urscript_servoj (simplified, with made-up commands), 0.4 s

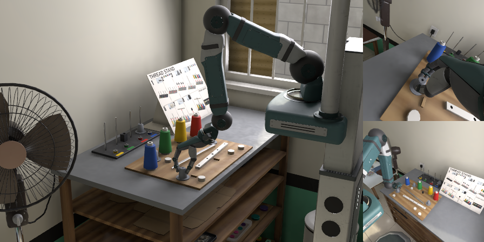R joints -20 57 133 -51 29, 442 169 44, 2 31 -95, 100 -5 0, 19, tips 16 31 124, 23 64 125, 6 65 125. Torso joints 737. Base. Camera -328 1674 846, 43 -84 -34, -89 -46 0
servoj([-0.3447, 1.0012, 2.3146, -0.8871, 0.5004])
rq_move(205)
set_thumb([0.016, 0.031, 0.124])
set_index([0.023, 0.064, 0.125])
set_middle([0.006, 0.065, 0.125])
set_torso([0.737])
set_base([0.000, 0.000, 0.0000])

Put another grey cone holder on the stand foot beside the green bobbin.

servoj([-0.3448, 0.9470, 2.3440, -0.8625, 0.5005])
rq_move(244)
set_thumb([0.017, 0.046, 0.119])
set_index([0.023, 0.057, 0.123])
set_middle([0.006, 0.057, 0.122])
set_base([0.000, 0.000, -0.0001])
